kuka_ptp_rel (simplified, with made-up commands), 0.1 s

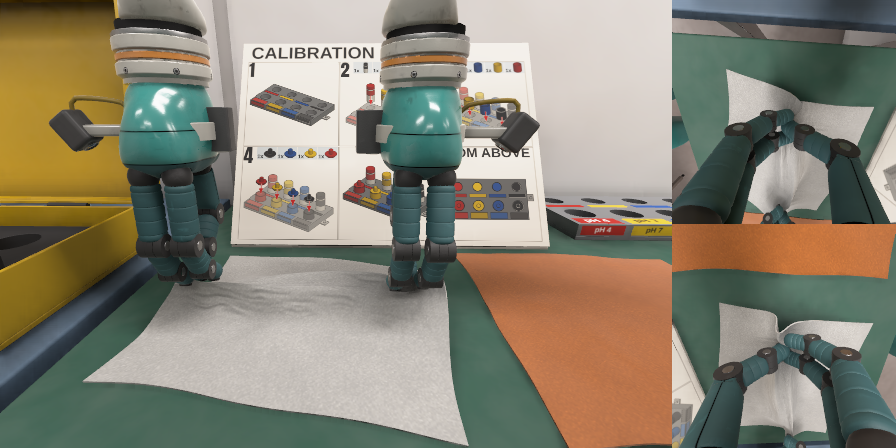R joints 111 49 -88 108 -85 76 82, 442 -63 863, -2 -1 -100, -100 1 2, 0, tips 0 -3 142, 12 8 142, -12 5 146. L joints 109 59 -89 113 -86 76 76, 439 119 865, -2 0 -100, 100 -1 -2, 0, tips 0 6 141, 12 2 145, -12 7 142. Torso joints 424. Base. Head 0 20. Camera 195 0 997, 94 0 -34, 0 -100 0

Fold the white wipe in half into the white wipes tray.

R: PTP_REL {A1 0.33, A2 0.19, A3 0.26, A4 0.11, A5 0.41, A6 0.33, A7 -0.04}
L: PTP_REL {A1 0.40, A2 0.24, A3 0.32, A4 0.15, A5 0.52, A6 0.43, A7 -0.05}
L: SET_middle({middle_x 0.0, middle_y 1.2, middle_z -0.4})
